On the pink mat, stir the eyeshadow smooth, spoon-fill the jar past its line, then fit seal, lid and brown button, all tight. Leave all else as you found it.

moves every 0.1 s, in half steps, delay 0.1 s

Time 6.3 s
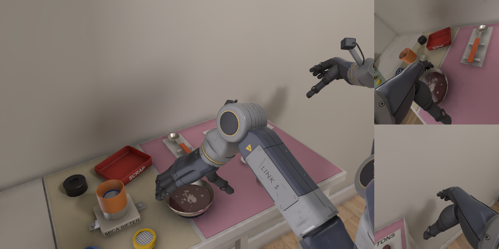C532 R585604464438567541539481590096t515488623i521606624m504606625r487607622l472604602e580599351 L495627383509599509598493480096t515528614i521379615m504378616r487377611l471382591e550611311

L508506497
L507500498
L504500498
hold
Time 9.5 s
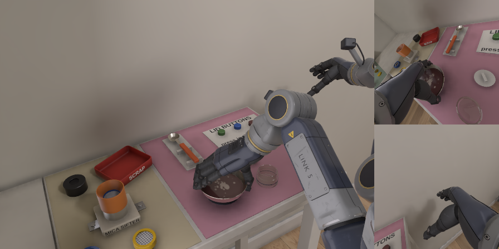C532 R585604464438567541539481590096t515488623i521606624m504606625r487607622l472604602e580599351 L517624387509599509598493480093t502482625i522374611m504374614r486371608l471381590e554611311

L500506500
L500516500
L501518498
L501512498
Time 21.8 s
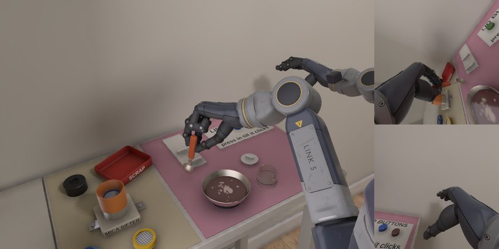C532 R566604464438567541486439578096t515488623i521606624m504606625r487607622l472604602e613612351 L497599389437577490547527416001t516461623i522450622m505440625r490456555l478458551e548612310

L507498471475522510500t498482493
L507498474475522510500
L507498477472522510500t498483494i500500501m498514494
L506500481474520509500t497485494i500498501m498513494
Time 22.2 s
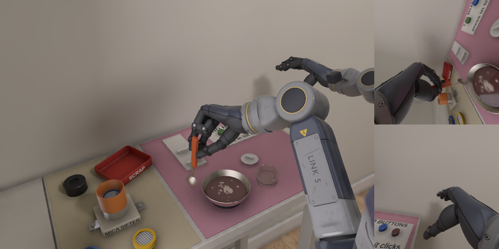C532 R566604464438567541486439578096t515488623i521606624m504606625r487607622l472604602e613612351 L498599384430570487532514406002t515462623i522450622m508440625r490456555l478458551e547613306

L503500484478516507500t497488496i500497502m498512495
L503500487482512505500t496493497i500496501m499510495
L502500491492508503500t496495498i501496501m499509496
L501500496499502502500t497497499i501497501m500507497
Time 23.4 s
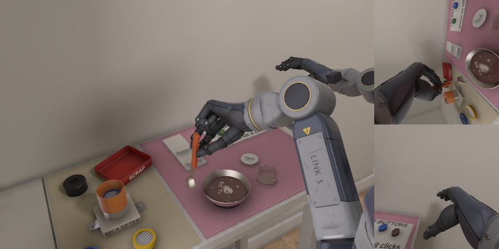C532 R566604464438567541486439578096t515488623i521606624m504606625r487607622l472604602e613612351 L499594382426566488523508403004t515463624i522448623m507440625r490457556l478459551e547613305

L499492504534486495500t498491497i501498501m499509496
L498492509534486495500t498493498i501497501m499508497
L498494511532486494500t498495498i500498501
L498494514532486494500t498495498i500499500m500507497
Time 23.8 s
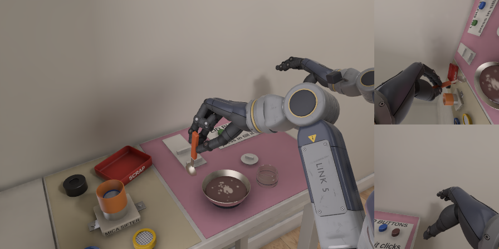C532 R566604464438567541486439578096t515488623i521606624m504606625r487607622l472604602e613612351 L498593384429571498534531411005t515463624i523446624m506440625r490457556l478459551e546613302

L497494516532486494500t498496498i500499500
L496496517531484492500t498494498r500501501l500500501
L497498519532484491500t499490497i500501500m500507497
L496498520532484491500t500484495i499504499m499510496
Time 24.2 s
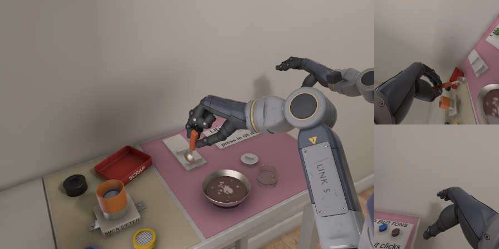C532 R566604464438567541486439578096t515488623i521606624m504606625r487607622l472604602e613612351 L498592388433574507546549426007t514465624i523445624m506441625r490457556l478459551e547613303

L494498522530484489500t500480493i499506498m499512495
L495498524530484489500t500483494r500499499l500500499
L495500524530484489500t499488496i500501500m500512495
L495500524529484488500t498492497i500498500m500510495e510496522
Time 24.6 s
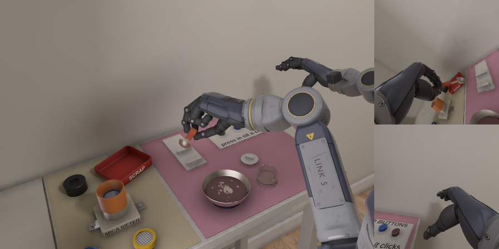C532 R566604464438567541486439578096t515488623i521606624m504606625r487607622l472604602e613612351 L497592394438577517559560445002t516462624i522450623m506440626r490457556l478459551e547612306

L496500526530484487500t497495498i501496501m500509496e512496526
L498502527530484487500t497497499i501495502m499507497
L495504527529484488500t498497499m499506498r500501501l501500501
L493504526529484485500t498495498i500499500m499506497
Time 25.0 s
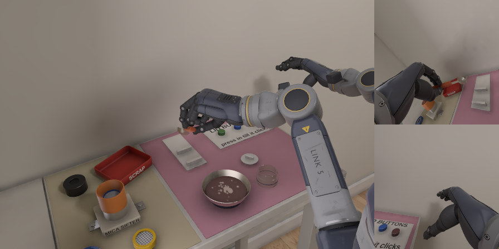C532 R566604464438567541486439578096t515488623i521606624m504606625r487607622l472604602e613613351 L496593401443577527570563468007t515464624i523445624m507441626r490457556l478459551e549611312

L495502524527484484500t499495499m500505498r500501502l501500502
L495504524527482484500t499496499m500504498
L496504526527482484500t499492498i500501500m500505498r500500502l500501502
L495504524529484482500t500488496i500502500m499507497r499500500l500500501
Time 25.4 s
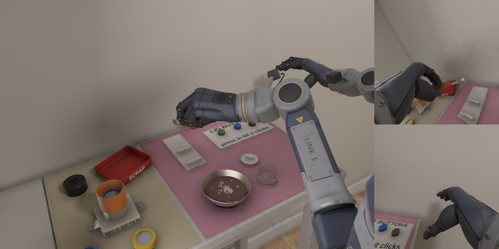C532 R566604464438567541486439578096t515488623i521606624m504606625r487607622l472604602e613613351 L494594408448577536581558491007t515465625i523445624m506441625r490458558l479459553e550609319

L496506523527484481500r500499499l500500499
L494506522527484481500t499491497r500499498
L496506520527484481500t499494498i500499500m500507497l500499498
L494506519524484481500t498495499m500506498
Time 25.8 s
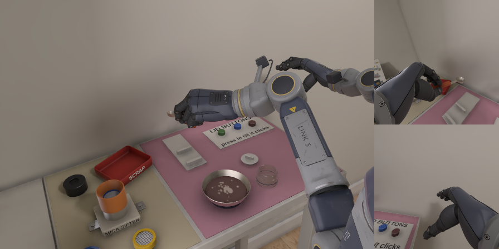C532 R566604464438567541486439578096t515488623i521606624m504606625r487607622l472604602e613613351 L493596414454575547588546513005t515463624i523447624m506441625r490457557l478459552e551606325

L496506517524486481500t498496499l501500500
L497506516526486480500t498494498r500501500
L497506513524486478500t498495498r500501501
L498504509520488480500t499496499i500499501m500504498l500500501
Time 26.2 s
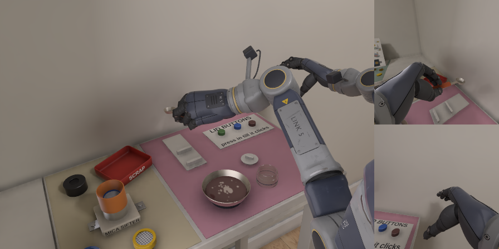C532 R566604464438567541486439578096t515488623i521606624m504606625r487607622l472604602e613613351 L492597419460572557591525532006t515465624i523446624m506441626r490458557l479459552e552603329

L499504504515490486500t499497499r500501502l500501502
L500502503508494494500t499495499m500505498
L500500500503498497500t499495499
Lt499496499i500499500m500503499r500500501l500500501
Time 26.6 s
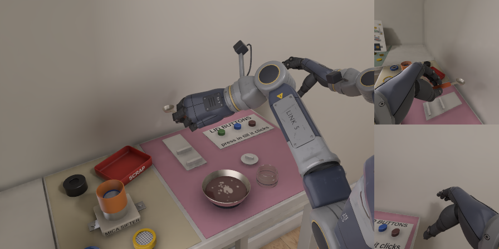C532 R566604464438567541486439578096t515488623i521606624m504606625r487607622l472604602e613613351 L492598420462570560591517538007t515465625i523445625m506441625r490459559l478460553e553602331

Lt499497499r500500502l501500502
L498504496502502501500
L500528494503504505500t500498499m500503499r500500502l501500502
L501554493505506510500m500502499r500501502
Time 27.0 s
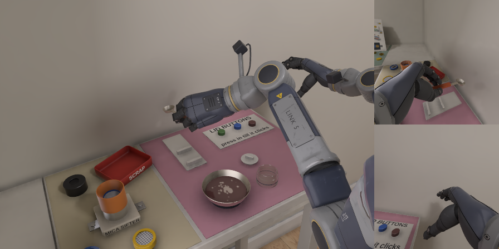C532 R566604464438567541486439578096t515488623i521606624m504606625r487607622l472604602e613613351 L492599420462570561591517538008t515466625i523444625m506441626r490459561l479460555e552604329

L500566494505508512500i500499500l500501502
L500568494506508511500t500494499i500501500m500503499
L501568496506508508500t500490497i500503499m500505498r500499498l500500499
L501564496505506507500t501486496i499505499m500508497r500500497l500500498
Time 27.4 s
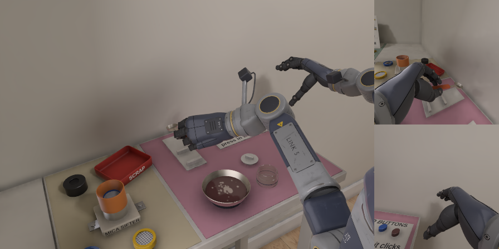C532 R566604464438567541486439578096t515488623i521606624m504606625r487607622l472604602e613613351 L492614420460564566591523533008t515465624i523444625m506441626r490460563l479461557e550609319

L501552496t500490497i500503499m500507497
L501538496500502503500t499494498i500499500m500506497r500500497l501499498
L500520497t498497499l501499498
Lt497498500i500497501m500505498r499499499l500499498
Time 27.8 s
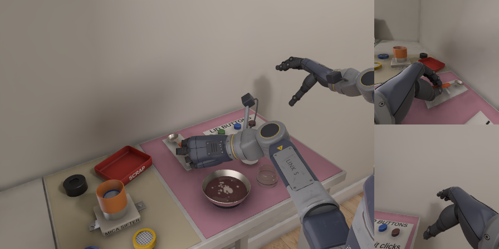C532 R566604464438567541486439578096t515488623i521606624m504606625r487607622l472604602e613613351 L492625419460562568592525531005t516463624i523447624m507441626r490459559l479460554e549610316

Lt498498499l500499500
Lr500500501l500500501
Lt499497499m500503499r500500501
Lt500499500m500501500l500501500
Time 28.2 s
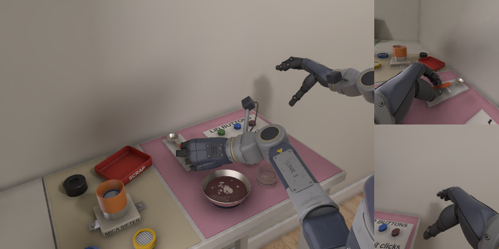C532 R566604464438567541486439578096t515488623i521606624m504606625r487607622l472604602e613613351 L492625419460562567592525531008t515466624i523444625m507441626r490459559l479460554e549610316

Lt500501500m500499500r500500499l500500499
Lt500502500i500498500m500498500
Lt500503500i500496500m500496500
Lt500504500i500495500m500495500
Lt500510500i500488501m500490500r500500502l501501502
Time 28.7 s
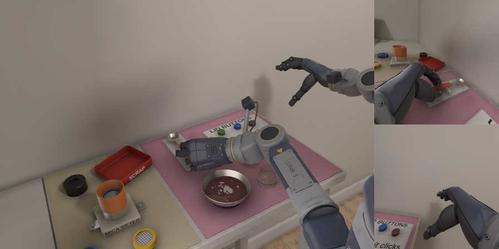C532 R566604464438567541486439578096t515488623i521606624m504606625r487607622l472604602e613613351 L492625419460562567592525531013t515468625i523442625m507438626r490459559l478460553e549610316

Lr500501504l501501504
Lt500506500i501492500m499495499
Ll500500504
Lr500500502l500500502
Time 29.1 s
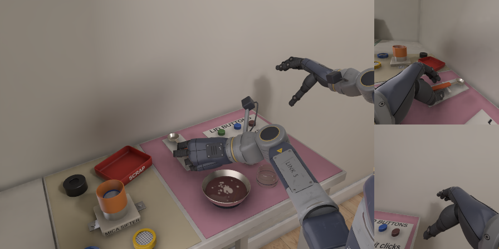C532 R566604464438567541486439578096t515488623i521606624m504606625r487607622l472604602e613613351 L492625419460562567592525531032t515477625i523431625m506429625r490460562l479461557e549610316

Lr500500502l500500502
L500498497498500499500r500500502
L498496499491496492500r500500502
L499494502483494486500e512484535
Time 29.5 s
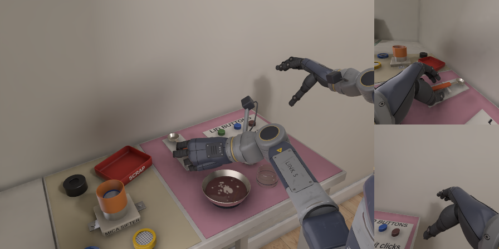C532 R566604464438567541486439578096t515488623i521606624m504606625r487607622l472604602e613613351 L492625419461565565592524532033t515477625i524430625m506429625r490460565l479461559e549609318

L500494503480492483500
L499494502479492482500
L499494502478492483500
L497496503478494483500
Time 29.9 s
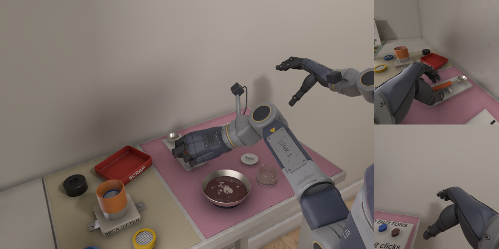C532 R566604464438567541486439578096t515488623i521606624m504606625r487607622l472604602e613612351 L492624420467579551593517534033t515477625i524430625m506429625r490460566l479461559e552605327

L496496502479494482500
L497496500479492482500
L499496502480492483500
L497498503480492483500
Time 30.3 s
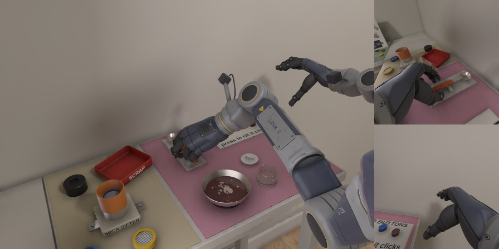C532 R566604464438567541486439578096t515488623i521606624m504606625r487607622l472604602e613612351 L492624420476590536593510537033t515477625i524430625m506429625r490460566l479461559e551598337

L496500502478492483500
L497500503478494483500
L496500502479494482500
L496500502480492483500
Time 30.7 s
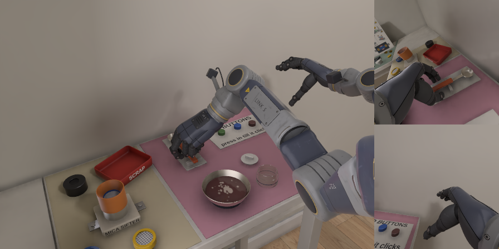C532 R566604464438567541486439578096t515488623i521606624m504606625r487607622l472604602e613612351 L491625420488597519591504541033t515477625i524430625m506429625r490460566l479461559e548589348

L497500500483494486500
L498500499488496489500
L500500497494498495500
hold
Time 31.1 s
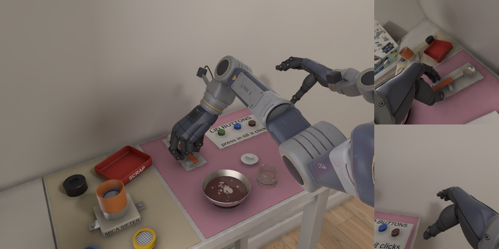C532 R566604464438567541486439578096t515488623i521606624m504606625r487607622l472604602e613612351 L491625420495599509590500544033t515477625i524430625m506429625r490460566l479461559e545582353

hold
Lt500495500i500504500m500503500
Lt500488499i500511500m500511500
Li500511500m500511500
Lt500493498i499502499m500502499
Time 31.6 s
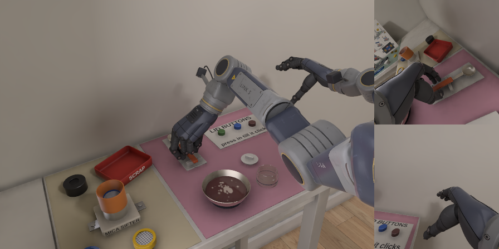C532 R566604464438567541486439578096t515488623i521606624m504606625r487607622l472604602e613612351 L491625420495599509590500544013t515467624i524440625m506439625r490460566l479461559e545582353

Lt502477491i498510496m500509495r500500498l500500498
Lt505460479i496519491m499518490r500500497
Lt508453469i496527487m499525486l501500497
Lt508456470i496527487r500500497
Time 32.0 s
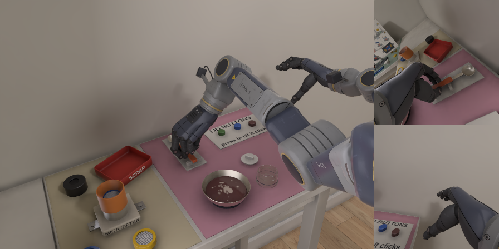C532 R566604464438567541486439578096t515488623i521606624m504606625r487607622l472604602e613612351 L491625420495599509590500544008t515462622i522439624m505440624r490460563l479461557e545582353

Li497528486r500500497l501499498
L501492498l500500498
L501482498t506458471i495527487m500523487r500500497l500500498
L500474497t505460474i495525488m500521488l500500498
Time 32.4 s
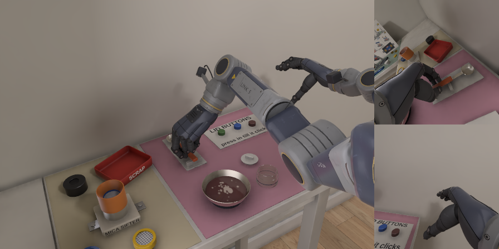C532 R566604464438567541486439578096t515488623i521606624m504606625r487607622l472604602e613612351 L491624421495599509590500544007t516462622i524439625m505440624r491460560l479460555e545581353

L500472497t504463478i496523490m500520490r500499497l500499498
L500480497t504466480i496522490m500518490l500499498
Lt503468482m500517491l500499498
Lt501467481i503524490r499499499
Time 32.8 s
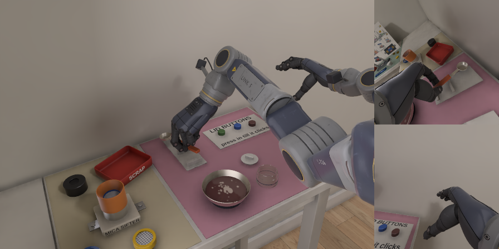C532 R566604464438567541486439578096t515488623i521606624m504606625r487607622l472604602e613612351 L491620421495599509590500544007t518462623i518439625m507441623r491459557l478459552e545581354

Lt500466481i502522490l500499499
hold
Lt502467482i494516493m500516492r500498499
L501494496499504502500t504470486i495513495m500515493
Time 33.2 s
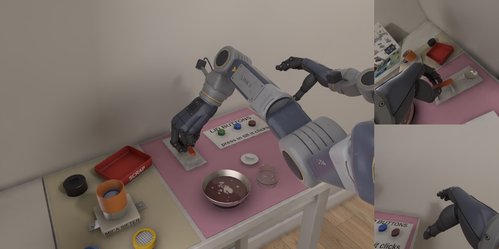C532 R566604464438567541486439578096t515488623i521606624m504606625r487607622l472604602e613612351 L491620421495599509590500544008t513463623i525442624m505439624r490458556l478458551e545581354

L504486490498512506500t504471486
L504478483496520510500i498515494m500515493
L506474478495528514500
L507472477493532518500
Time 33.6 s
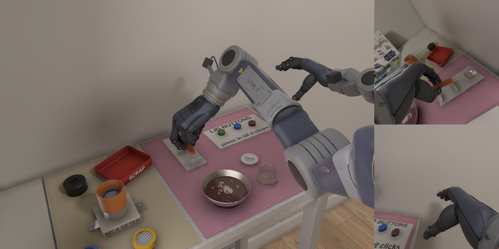C532 R566604464438567541486439578096t515488623i521606624m504606625r487607622l472604602e613612351 L492616418489599508595508530008t513463623i524441625m507439624r490457556l478458551e548587349

L508472475491532516500
L507474474490532515500
L507478474490532515500t505472487i497513494e512534462
L508478473490530515500
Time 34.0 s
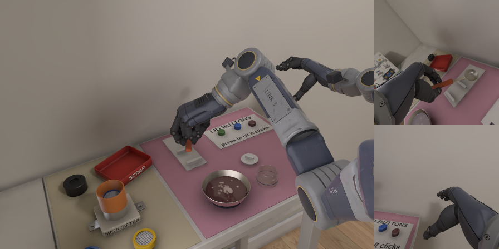C532 R566604464438567541486439578096t515488623i521606624m504606625r487607622l472604602e613613351 L493610412477597504597523501008t513463623i524442624m507439624r490457556l478458551e551596340

L508478470488530516500
L508480470487530515500
L508484470487530515500t506470485i497514494m498516491
L508484470487530515500t506468484i497515494m498517491
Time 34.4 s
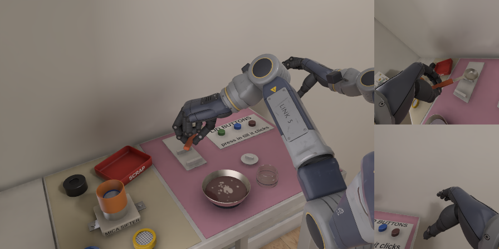C532 R566604464438567541486439578096t515488623i521606624m504606625r487607622l472604602e613613351 L495606406468595501592532479008t514463623i524441624m507439624r490457556l478458551e551602331

L508484470485530514500
L508486470484530512500t506466482i496516493m498518491
L508488470483528514500
L508490470483528514500i497517493m499517491
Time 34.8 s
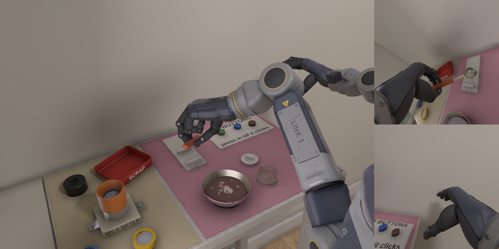C532 R566604464438567541486439578096t515488623i521606624m504606625r487607622l472604602e613613351 L496603400457590498581537455008t515463623i522440624m504441624r490457556l478458551e550607322

L506490468481528513500t506465481i498519492
L508490470481528513500t506463480i498520491m500517491
L508492470480528511500t505464480
L507494471480526511500t504465481m500516491
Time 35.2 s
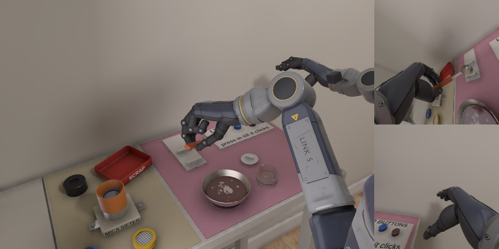C532 R566604464438567541486439578096t515488623i521606624m504606625r487607622l472604602e613613351 L497601393448585495565536433007t517463623i522440625m500443623r490457556l478458551e548611314

L508494473480526511500m505512493
L508494473477526512500
L507496474477526512500
L505498476477526512500t501466482i498519492
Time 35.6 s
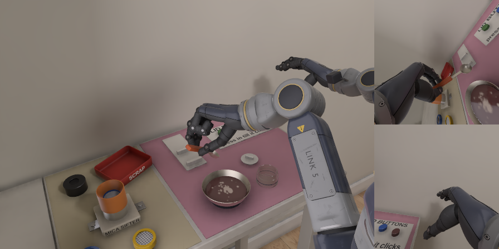C532 R566604464438567541486439578096t515488623i521606624m504606625r487607622l472604602e613613351 L499599387440579493546528416008t517463623i522440625m505442623r490457556l478458551e547612308

L507498477477524512500
L507498480475524510500t501468483i498518492m500513493
L506498481472524510500t501468484i498517493
L504498483475520510500t501469484
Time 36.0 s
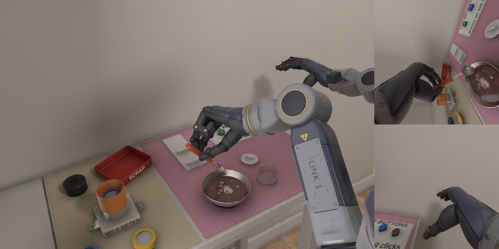C532 R566604464438567541486439578096t515488623i521606624m504606625r487607622l472604602e613613351 L499599383431572490527513405008t516463623i524440625m505440623r490457556l478458551e546613304

L505500486481516507500
L502500491488510505500
hold
Lt503470485i496515494
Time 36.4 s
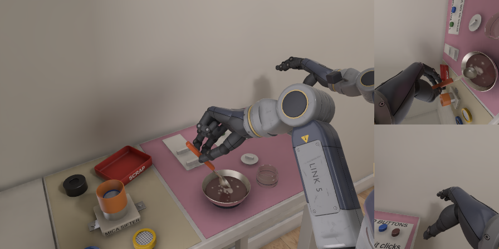C532 R566604464438567541486439578096t515488623i521606624m504606625r487607622l472604602e613613351 L500599381427568489519504402008t514463623i525441624m506440624r490457556l478458551e546613303

hold
hold
L508512491505500497500
L515524489510498495500t504469484i497516493m500516492
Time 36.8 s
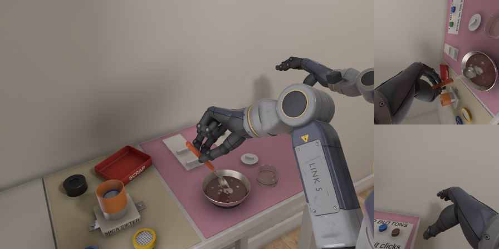C532 R566604464438567541486439578096t515488623i521606624m504606625r487607622l472604602e613613351 L500600381428569490519505402008t514463623i523441625m506440624r490457556l478458551e546613302

L521526500507498498500
L521522513
L495516527
L462506531
